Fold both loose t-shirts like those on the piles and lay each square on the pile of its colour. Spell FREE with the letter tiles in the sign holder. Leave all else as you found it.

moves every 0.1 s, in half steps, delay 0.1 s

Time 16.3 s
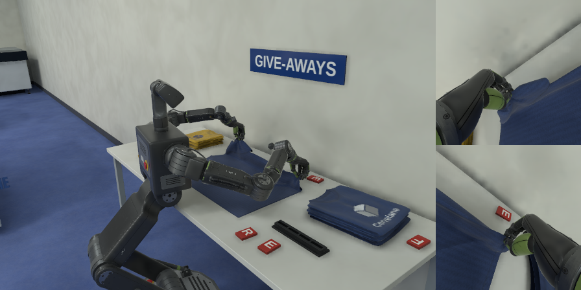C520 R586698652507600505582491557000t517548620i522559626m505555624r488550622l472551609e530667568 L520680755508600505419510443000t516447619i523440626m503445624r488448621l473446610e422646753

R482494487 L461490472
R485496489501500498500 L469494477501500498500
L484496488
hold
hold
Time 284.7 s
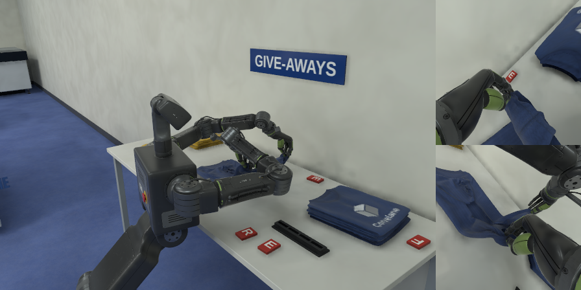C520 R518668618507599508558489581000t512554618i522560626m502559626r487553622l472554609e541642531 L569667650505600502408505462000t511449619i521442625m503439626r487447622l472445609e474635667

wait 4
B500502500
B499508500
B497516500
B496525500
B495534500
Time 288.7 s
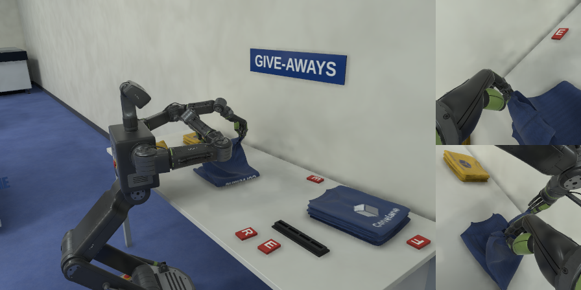C520 R471669699507599508559489580000t512554618i522560626m502559626r487553622l472554609e493642612 L521668731505600502408505462000t511449619i521442625m503439626r487447622l472445609e426635748

R487538521499506502500 L480538520
R486544522499506502500 L479542522
R486544522499506502500 L479542522
R486542519499504502500 L482542521500500503500
R486542519499506502500e488504523 L484540518
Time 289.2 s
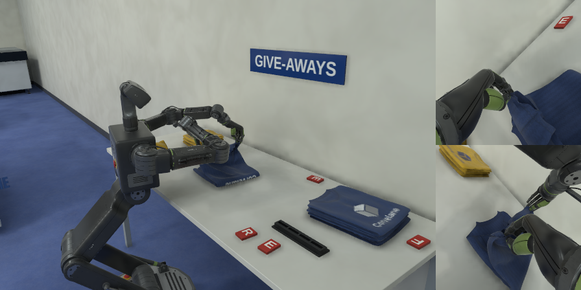C520 R467680705505600506563492577000t512554618i522560626m502559626r487553622l472554609e490648619 L516679737504600501408504462000t511449619i521442625m503439626r487447622l472445609e420641753

R489540519499508502500e490490520 L487540515
R490538517498508503500e487496525 L485538514500496500500
R491540516498508503500 L485540514499496502500e491514506
R490544517498508503500 L488542513499496502500e492516504
R490540517499510502500 L489540512499496502500e489514505
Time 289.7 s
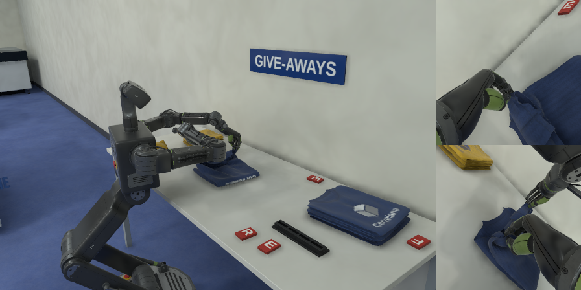C520 R464692711503600503568495573000t512553618i522560626m502559626r487553622l472554609e486649625 L513691742502600501408502461000t511449619i521442625m503439626r487447622l472445609e416646755

R491540516499510502500 L490540510500496503500
R492536514498510503500 L490534510500496503500
R493530512498510503500e481532519 L491530508
R494520508499508502500 L492520507500496500500
R494512505499508502500 L495512504500496500500t510471481
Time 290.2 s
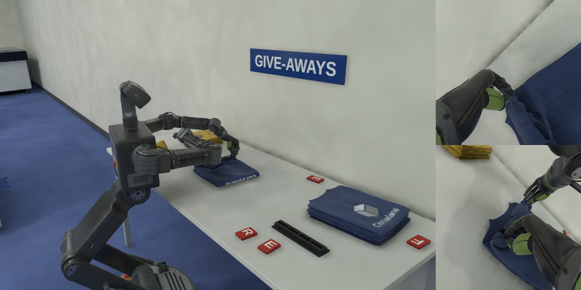C520 R462702715501600501575498566000t512553618i522560626m502559626r487553622l472554609e481655631 L510701746500600500410500457000t511449619i521442625m503439626r487447622l472445609e414650756

R496504502499506502500t507518490i497479491m503488495r500501500l500501500 L496504502t508480488i499519492m501514494r500499500l500499500
Rt504498501i498490497m502495498r500505500l500505500 Lt505500499i500508497m501507497r500496500l500495500
R497498498t503483505i499498499m502500499r500507500l500507500 L499498502t504514505i499500500m501502499r500494500l500494500
R494498498t504477506i500501499m502502499r500508500l500507500 L502498501t504519505i499496500m501499499r500492500l500493500
R494498498t504477505l500506500 L502498501t505519504i499495500l500495500
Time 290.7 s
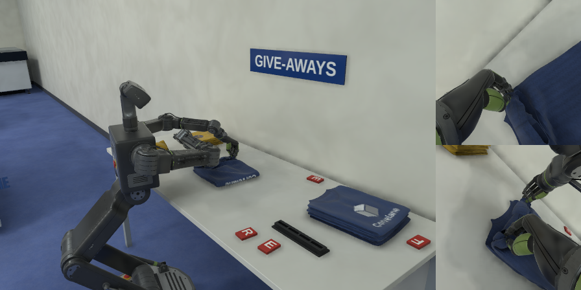C520 R461704716500600500577500563000t512550620i522560626m503560626r487557622l472559609e480657632 L509703747500600500410500456000t511454621i522442625m504440626r487443622l472441609e413651756

R494498498t503481502i500505500m500505500r500505500l500506500 L502498501t502511501i500494500m500496500r500495500l500495500
R494498495t502487501 L502498501t500504500m500497500r500497500l501496500
R494498495t500494500i500505500m500505500r500505500l500505500 L503498502t499502500i500496500m500495500r500495500l501495500
R496498495t499502500 L504498501l500496500
R495498496t499503499i500505500m500504500r500505500l500504500 L504498501t500504500i500496500m500495500r500495500l500495500
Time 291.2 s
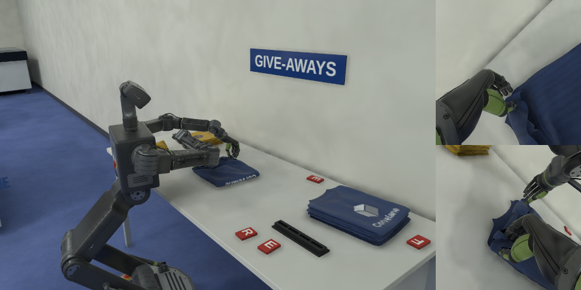C520 R460704716500600500577500564028t516521625i521565625m504565625r487565622l472567609e479657633 L510704748500600500410500456022t515472624i521435625m504435625r487435622l473433609e414651756

R494498495t499502500m500503500 L503496502t500503500
R494498495t499498500i500504500m500504500r500504500l500504500 L502496501t500505500i500495500m500496500r500496500l500495500
R495498496i500503500m500503500 L502496501500500500500m500497500l500497500
R495498496t500496500i500504500m500505500r500505500l500505500 L502498501t500505500i500495500m500495500r500495500l500496500
Ll500497500
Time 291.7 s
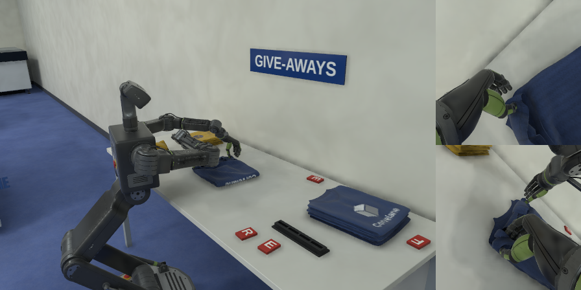C520 R459704716500600500577500564033t515523625i521571625m504571625r487571622l472573609e479658633 L511704749500600500410500456034t515477625i521429625m504429625r487429622l473426609e414651755

R497496498t500496500i500504500m500504500r500504500l500504500 L500496500500498500500t500504500i500496500m500496500r500496500l500496500
R498484499500494500500 L497484500500494500500m500498500
R497468500500488500500t500496500i500503500m500503500r500503500l500503500 L497468500500490500500t500503500i500497500m500497500r500497500l500497500
R498452499500484500500 L496452502500488500500
R497440498500484500500t500497500i500503500m500503500r500503500l500503500e511456495 L496444502500488500500t500503500i500497500m500497500r500497500l500497500
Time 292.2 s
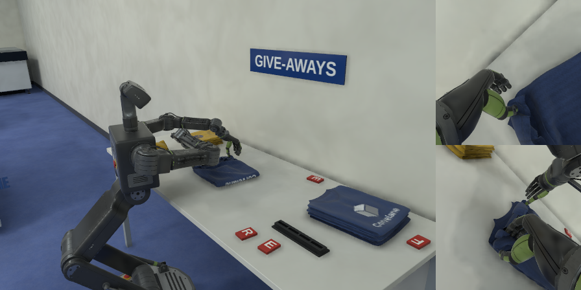C520 R458701716500600500574500567044t515518624i521576625m504577625r487577622l472579609e480656633 L511701750500600500412500452044t515482625i521424625m504423625r487423622l472421609e415650755

R497442500501484498500e512440494 L496446502502488501500
R497452500501486498500e508440496 L497456500502488501500t500502500
R498474499500492500500e506464495 L498474499
R500490497e502490497 L498490499e500492500
hold
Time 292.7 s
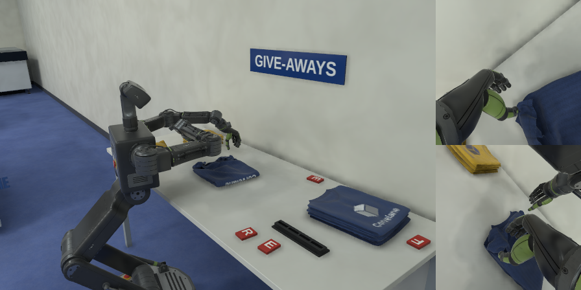C520 R458689716501600500565499576049t515515624i521579625m504579625r487580622l472582609e482644631 L511689751500600500417500444050t515485625i521421625m504421625r487420622l472418609e416645755

hold
hold
hold
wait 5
R501496496500498500500t500499500
R511492481500496500500 L498492496500498500500
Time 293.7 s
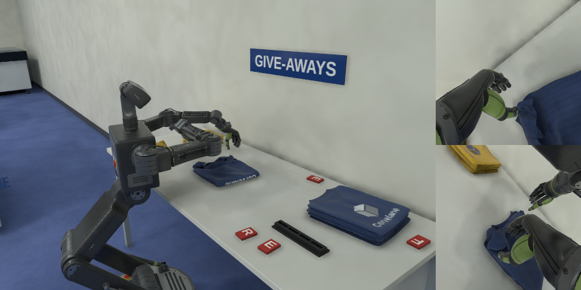C520 R458689716500600500565500576049t515515624i521579625m504579625r487580622l472582609e482644631 L511689751500600500417500444050t515486625i521421625m504421625r487420622l472418609e416644755

R525486466500494500500i500501500l501501500 L498486493t500501500r500499500l500499500
R538480456502494501500e531486451 L499480492e500498500
R541478451502492501500m500501500r500501500l500501500e533476442 L499476492500498500500i500499500m500499500e503492500
R545476446500492500500 L498474493
R548474441500492500500t500499500 L498474493500498500500
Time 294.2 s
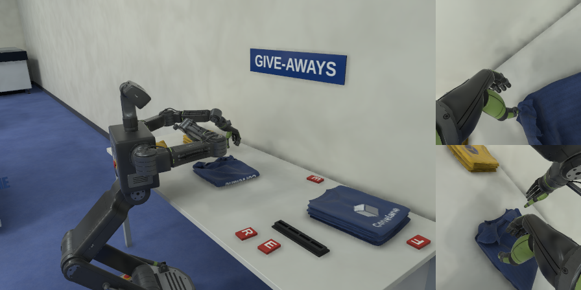C520 R465686708500600501561500579051t515514624i521580625m504580625r487580622l473583609e489641621 L510686750500600500418500443051t515486625i521421625m504420625r487420622l472417609e416643755

R552474436500494500500 L496474492500498500500
R554474433500494500500i500501500 L497474490500498500500t500501500r500499500l500499500
R556474434500492500500 L497474490500498500500
R557476435498492499500m500501500r501501500l500501500e516492417 L497474490500498500500i500499500m500499500
R557478435500492500500e510492418 L495476489
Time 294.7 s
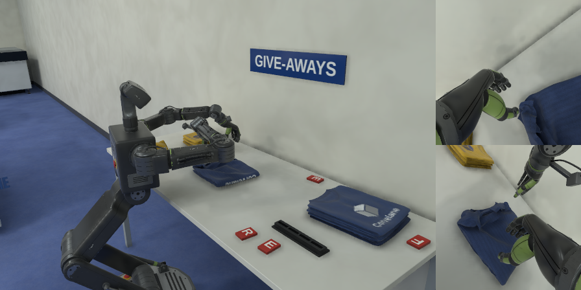C520 R480680692500600501556499583052t515513624i521580625m504580625r487581622l472583609e496640600 L510680748500600500419500441052t515487625i521420625m504420625r487419622l472417609e417641755

R558480438500494500500t500499500 L497482488500498500500
R558486441500494500500 L495486486
R557490445500492500500i500501500m500501500r500501500 L496490485500498500500t500501500i500499500r500499500l500499500
R560492449500492500500 L495492479500494500500
R566496454498492499500t500499500l500501500 L495494469502492501500m500499500
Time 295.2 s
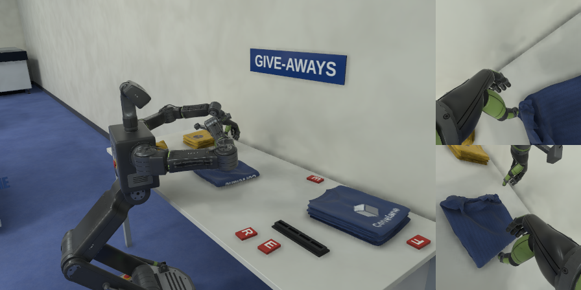C520 R496676676500600501550499587053t515513625i521581625m504581625r488582622l472584609e498639579 L509676746500600500420500439054t515487625i521419625m504419625r487418622l472416609e417639754

R575496458500492500500 L493496455502492501500
R580496462500490500500i500501500m500501500r500501500 L491496444500492500500t500501500i500499500r500499500
R583496464500490500500 L491496434500492500500
R584496470501492498500t500499500l500501500 L491496428500492500500m500499500l500499500
R583496474501492498500e500500497 L490498423500492500500e533488475
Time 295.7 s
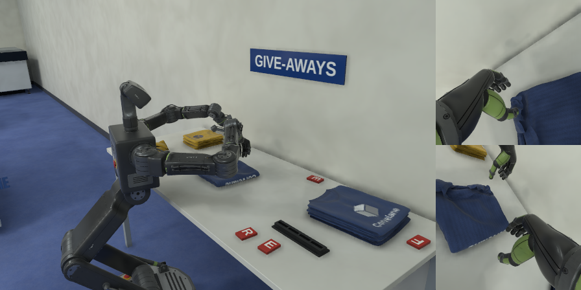C520 R516675665499600500542500591055t515512625i521582625m504583625r488583622l472585609e496642569 L508675733500600500425500434056t515488625i521418625m504418625r487417622l472415609e421638751

R578496478501490498500t500499500i500501500m500501500r500501500 L489498420500492500500t500501500i500499500r500499500
R567496483500490497500 L489498420500492500500
R554498487498492499500 L488498422499492502500
R543498492500492500500 L486498421499490502500
R539498494501494498500 L484498417500490500500
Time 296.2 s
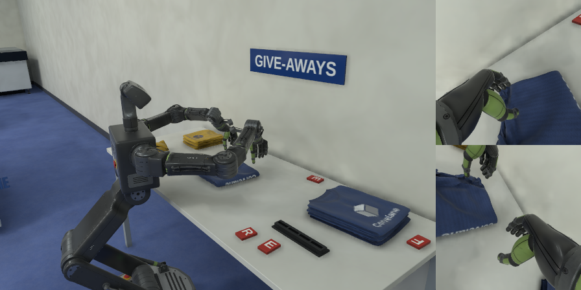C520 R536675660500600500534500594057t514511625i521583625m504583625r488584622l472586609e497643571 L506675712500600500431500428057t514489625i521417625m504417625r487416622l472414609e431636744

R535498496500494497500 L481498407500490500500e545482449
R530498497498494499500 L479500403499490502500e541452441
R527500497500494500500 L479500407500490500500e537434433
R523502499500494500500 L478500415502488501500e531438431
R517496500501494498500 L483496428499488502500e526452437
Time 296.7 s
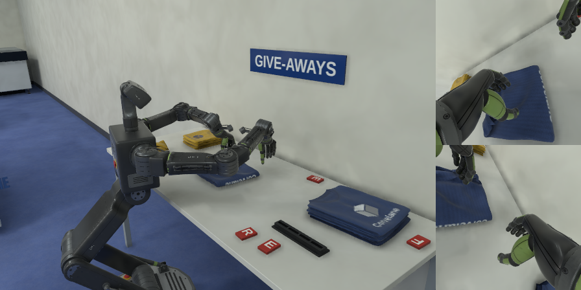C520 R546676659499600500528500596057t515511625i521583625m504583625r488584622l472586609e497643576 L502676688500600500438500421057t514489625i521417625m504417625r487416622l472414609e441628730

R513498499501494498500 L486500448499490502500e520478453
L493500472e512494474
L496498492500498500500
R496498502498500499500
hold
